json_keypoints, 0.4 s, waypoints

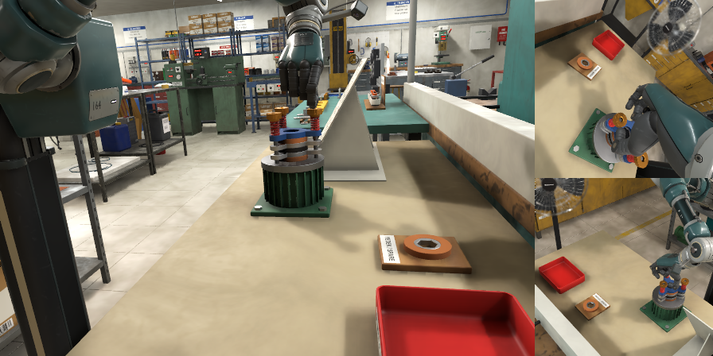R 529 -62 183, 0 0 -100, -12 -99 0, 23, tips 17 20 106, 16 73 108, 6 43 74, -10 40 66, -21 39 59. Base. Camera 484 -772 264, -6 96 -28, 100 5 -7
{"arm": {"points": [528.3, -62.3, 303.1, 531.2, -41.0, 183.2, 526.1, -83.6, 183.1], "thumb": [16.6, 20.5, 106.1], "index": [16.4, 73.4, 107.9], "middle": [6.3, 43.5, 74.0], "ring": [-9.6, 40.2, 66.4], "little": [-20.9, 39.4, 59.3]}, "base": [0.0, 0.0, 0.000]}

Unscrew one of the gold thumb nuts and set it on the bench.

{"arm": {"points": [527.4, -63.3, 289.6, 529.5, -46.6, 169.7, 525.6, -79.9, 169.6], "thumb": [16.6, 27.5, 105.1], "index": [17.4, 66.4, 105.9], "middle": [6.3, 43.6, 73.8], "ring": [-9.6, 40.2, 64.5], "little": [-21.6, 39.5, 58.7]}, "base": [0.1, 0.0, 0.000]}
